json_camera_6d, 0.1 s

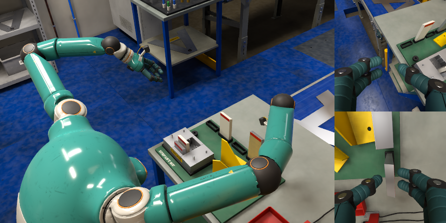R 373 159 1200, 8 76 64, 84 -40 37, 24, tips 0 -22 146, 12 20 147, -12 20 147. L -35 -145 1409, 77 45 46, 8 64 -77, 25, tips 0 22 145, 12 -21 146, -12 -21 146. Base. Camera 1038, -8 -76 -64
{"right": {"position": [0.373, 0.159, 1.200], "rotation": [-0.537, -0.507, 0.674, 0.840, -0.399, 0.369], "gripper": 0.024, "thumb": [0.000, -0.022, 0.146], "index": [0.012, 0.020, 0.147], "middle": [-0.012, 0.020, 0.147]}, "left": {"position": [-0.035, -0.145, 1.409], "rotation": [0.636, -0.624, -0.454, 0.079, 0.638, -0.766], "gripper": 0.025, "thumb": [0.000, 0.022, 0.145], "index": [0.012, -0.021, 0.146], "middle": [-0.012, -0.021, 0.146]}, "base": [0.000, 0.000, 0.000]}

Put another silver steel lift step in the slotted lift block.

{"right": {"position": [0.372, 0.165, 1.204], "rotation": [-0.537, -0.502, 0.678, 0.839, -0.404, 0.365], "gripper": 0.025, "thumb": [0.000, -0.022, 0.146], "index": [0.012, 0.020, 0.147], "middle": [-0.012, 0.020, 0.147]}, "left": {"position": [-0.035, -0.145, 1.409], "rotation": [0.636, -0.624, -0.454, 0.079, 0.638, -0.766], "gripper": 0.026, "thumb": [0.000, 0.022, 0.145], "index": [0.012, -0.021, 0.147], "middle": [-0.012, -0.021, 0.146]}, "base": [0.000, 0.000, 0.000]}
